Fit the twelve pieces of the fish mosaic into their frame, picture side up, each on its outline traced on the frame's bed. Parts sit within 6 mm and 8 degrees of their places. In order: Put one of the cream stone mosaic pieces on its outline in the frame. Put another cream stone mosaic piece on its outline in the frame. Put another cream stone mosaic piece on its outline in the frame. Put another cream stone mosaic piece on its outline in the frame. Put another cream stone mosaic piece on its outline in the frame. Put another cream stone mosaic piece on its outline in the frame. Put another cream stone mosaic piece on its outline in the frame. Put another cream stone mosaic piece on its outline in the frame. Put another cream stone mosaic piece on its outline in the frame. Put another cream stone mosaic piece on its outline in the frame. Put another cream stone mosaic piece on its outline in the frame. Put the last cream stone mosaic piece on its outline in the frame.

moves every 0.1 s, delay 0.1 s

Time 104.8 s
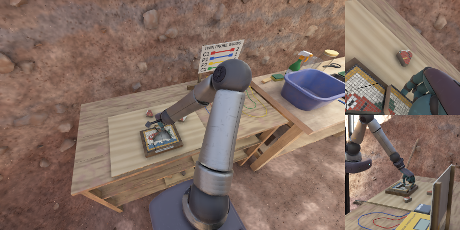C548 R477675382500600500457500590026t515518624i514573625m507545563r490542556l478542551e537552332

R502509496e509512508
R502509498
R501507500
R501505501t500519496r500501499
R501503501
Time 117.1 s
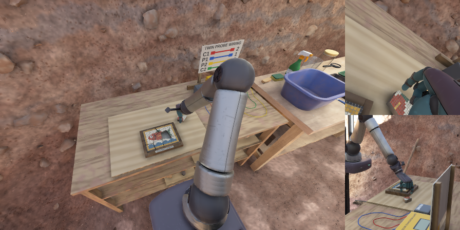C548 R509674404499600500494500600044t515506624i515587625m507544574r490540566l479539560e530550331

R509511510501515500500
R505510505
R501506501
hold
hold
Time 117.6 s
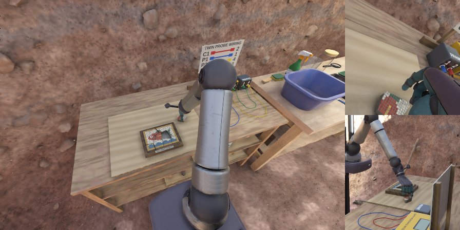C548 R512678408499600501512499599044t515506624i515587625m507544574r490540566l479539560e528553334

hold
R500506499t500505500i500496500
R500512498499499499500i500495500r500500499l500500499
R500513498i500496500r499500500l501500500
R500510499t500506500i500494500m500500499r500500499l500500499
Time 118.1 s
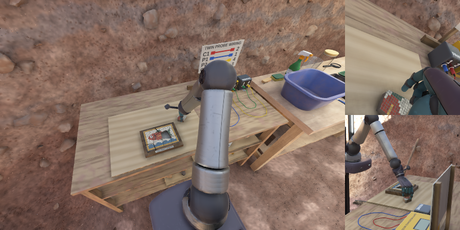C548 R512680408500600500511500599038t515510624i515583625m507544574r490540566l478539559e528554335

Rt500499500i500499500m499500500r500500501l501500500
Rt500499500i500501500
Rt500498500
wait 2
Rt500505500i500495500
hold
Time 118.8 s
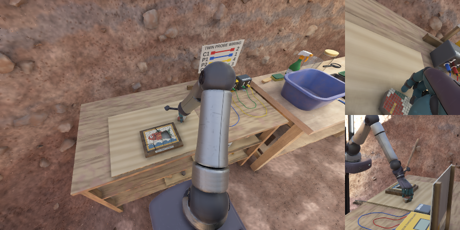C548 R512682408500600500511500599037t515511624i515582625m506544574r490540567l479539559e529556336

Rt500505500
Rt500504500i500495500
Rt500504500i500495500
Ri500495500
Rr500500499
Rt501510498i501490498m501500498r500500497l500501498
Rt501517497i501484497m501500497l500500497
Rt501519496i501482496r500500497
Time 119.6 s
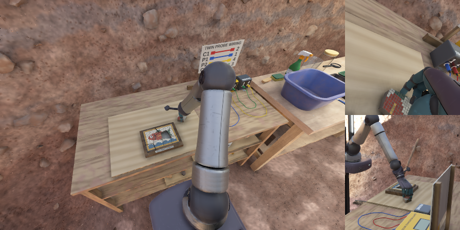C548 R512682408500600500511500599026t515518624i516575625m506544573r490540565l479539558e529556336

R500499499t501520496i502481496m500500497r500500497l501500497
R500495499m500500497r500500497
R500490499501501501500m500500497r500500497l501501498
R500482499m500500497r500500497l500500498
R499477498e489484486
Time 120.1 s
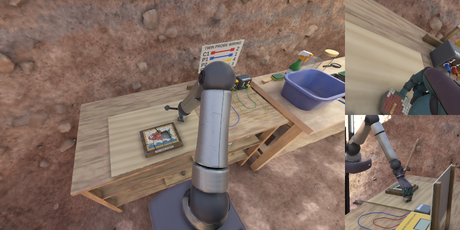C548 R512681408500600500511500599025t515518624i516574625m507544568r490540561l479540555e528554335

R496474493500504500500m500500497r500501497l500500498e481481482
R491473486500510500500
R483477474500519500500m500500497
R476481464500527500500r499501499l500501499
R469489454499533500500
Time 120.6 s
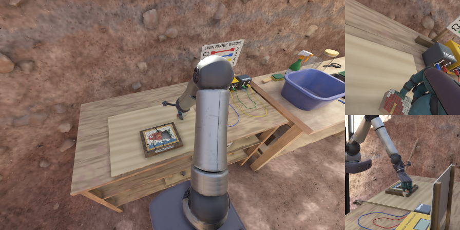C548 R509671405500600501521499598025t515519624i516574625m507544565r490541558l479540552e522547328

R466495449499537500500m500501499r499501499
R464499445499539499500
R464500445499540499500m500501499r500501499l500501499
R465502447499539499500
R468504451499536500500
